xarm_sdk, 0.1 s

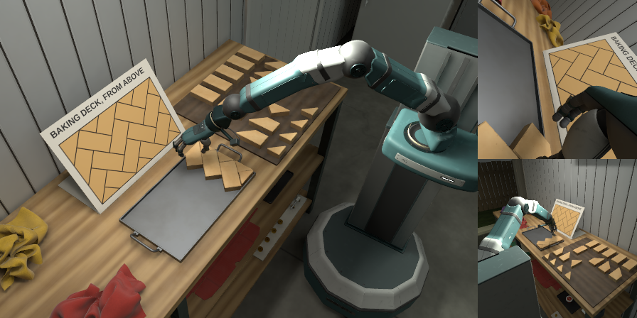R 448 -625 71, -8 -20 -98, 70 -71 9, 57, tips 15 11 124, 21 82 125, 4 83 125. Base. Camera 1174 -34 1114, -57 -33 -76, -52 85 3
arm.set_servo_cartesian([448.4, -625.0, 71.3, 174.5, 11.4, 43.6])
arm.set_gripper_position(501)
arm.move_thumb(15.2, 10.9, 123.9)
arm.move_index(21.2, 82.1, 125.2)
arm.move_middle(4.1, 82.7, 125.2)
base.move(0.0, 0.0, 0.0)

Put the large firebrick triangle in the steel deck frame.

arm.set_servo_cartesian([416.6, -586.6, 74.6, 175.3, 18.6, 51.1])
arm.set_gripper_position(499)
arm.move_thumb(15.5, 11.2, 123.9)
arm.move_index(21.2, 82.6, 125.2)
arm.move_middle(4.1, 82.9, 125.3)
base.move(0.2, 0.0, 0.0)
